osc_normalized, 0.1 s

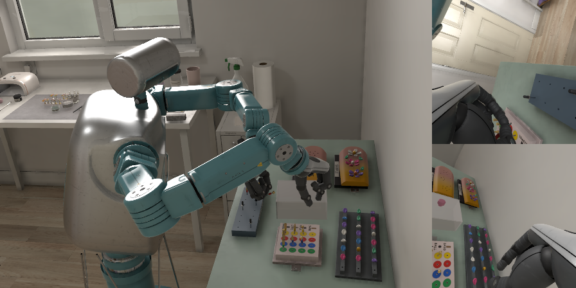R 541 -420 216, 5 3 -100, 88 47 6, 5, tips 15 33 124, 16 61 126, 6 44 74. L 461 -214 97, 36 -26 -90, 58 82 0, 0, tips 18 -39 106, 20 -51 107, 7 -43 65. Base. Camera 282 -1392 879, 4 89 -45, 99 -9 -9

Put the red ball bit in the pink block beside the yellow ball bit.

[0.000, 0.000, 0.000, 0.000, 0.000, 0.000, 0.90, 0.000, 0.000, 0.000, 0.000, 0.000, 0.000, 0.000, 0.000, 0.000, 0.006, -0.002, 0.035, -0.058, -0.075, -0.039, 1.00, 0.000, 0.000, 0.000, 0.000, 0.000, 0.000, 0.000, 0.000, 0.000, 0.000, 0.000, 0.000]
